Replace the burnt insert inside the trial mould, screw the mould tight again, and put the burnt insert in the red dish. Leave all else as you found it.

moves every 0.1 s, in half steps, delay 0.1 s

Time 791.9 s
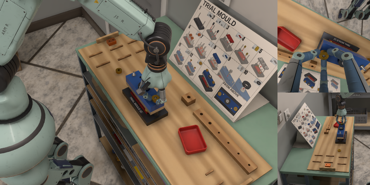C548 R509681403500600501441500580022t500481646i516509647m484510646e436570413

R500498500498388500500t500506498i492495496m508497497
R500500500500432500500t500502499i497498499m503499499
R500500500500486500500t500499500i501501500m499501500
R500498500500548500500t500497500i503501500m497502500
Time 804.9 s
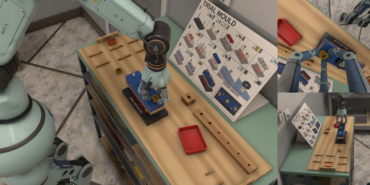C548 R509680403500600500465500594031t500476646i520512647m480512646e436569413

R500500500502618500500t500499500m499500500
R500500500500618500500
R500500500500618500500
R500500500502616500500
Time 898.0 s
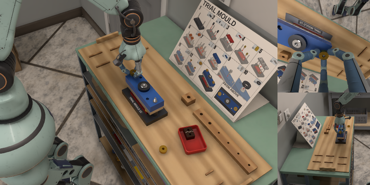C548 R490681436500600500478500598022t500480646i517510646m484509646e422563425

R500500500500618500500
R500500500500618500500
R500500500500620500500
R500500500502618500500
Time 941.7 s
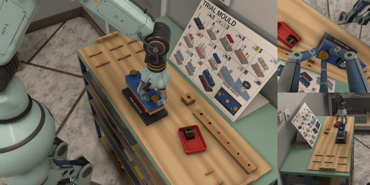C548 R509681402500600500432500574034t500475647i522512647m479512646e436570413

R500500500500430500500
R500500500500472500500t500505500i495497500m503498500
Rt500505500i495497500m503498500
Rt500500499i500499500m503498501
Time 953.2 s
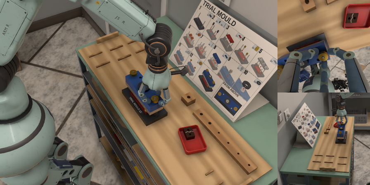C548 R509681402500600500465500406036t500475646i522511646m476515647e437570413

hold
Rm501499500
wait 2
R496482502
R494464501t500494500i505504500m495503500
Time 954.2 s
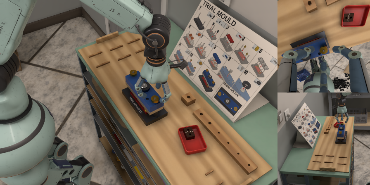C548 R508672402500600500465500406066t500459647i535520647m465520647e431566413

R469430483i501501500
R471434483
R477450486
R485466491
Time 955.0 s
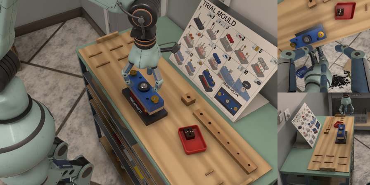C548 R500654398500600500465500406070t500457646i537522646m462521647e420560413

hold
hold
hold
hold
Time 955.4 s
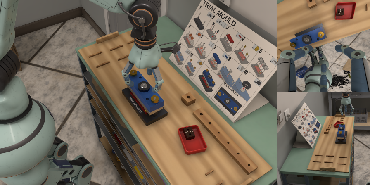C548 R500654398500600500465500406070t500457646i537522646m462521647e420560413

hold
hold
hold
hold
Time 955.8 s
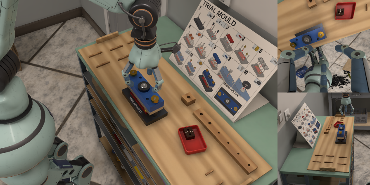C548 R500654398500600500465500406070t500457646i537522646m462521647e420560413

done
